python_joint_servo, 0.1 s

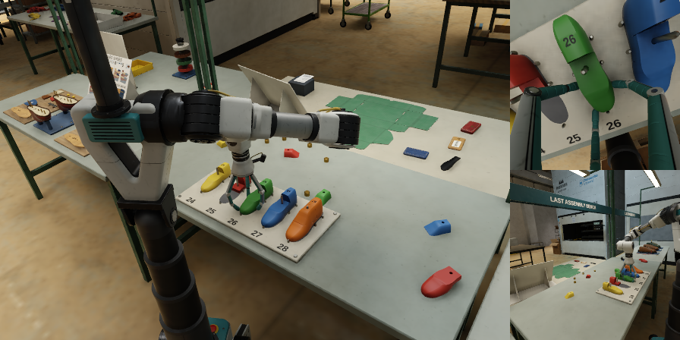R joints 52 62 -82 123 -119 79 57, 308 -207 27, -1 -1 -100, -99 -11 1, 69, tips 0 -38 199, 38 22 199, -34 21 199. Torso joints 493. Base. Camera -789 -514 954, 80 19 -57, 17 -98 -10
arm.servo_j([0.906, 1.075, -1.435, 2.151, -2.085, 1.387, 0.994])
arm.gripper.move(0.069)
arm.move_thumb(0.000, -0.038, 0.199)
arm.move_index(0.038, 0.022, 0.199)
arm.move_middle(-0.034, 0.021, 0.199)
torso.move(0.493)
base.move(0.000, 0.000, 0.000)

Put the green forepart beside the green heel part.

arm.gripper.move(0.074)
arm.move_thumb(0.000, -0.042, 0.199)
arm.move_index(0.041, 0.024, 0.199)
arm.move_middle(-0.037, 0.023, 0.199)
